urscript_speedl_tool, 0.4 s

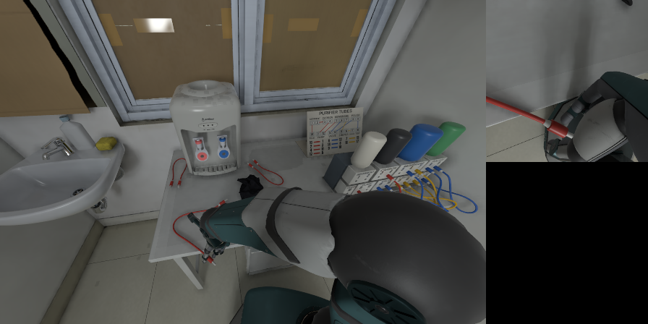R -116 631 205, -47 79 -38, 58 61 54, 16, tips 16 26 124, 15 68 126, 7 45 66. Base. Camera 1397, 0 66 75, 100 0 0

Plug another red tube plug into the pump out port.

speedl(in_tool([0.001, -0.003, -0.016, 0.00, 0.01, 0.02]), a=5)
rq_move(213)
set_thumb([0.000, 0.000, 0.000])
set_index([0.000, 0.000, 0.000])
set_middle([0.000, -0.001, 0.012])
set_base([0.000, 0.000, 0.000])
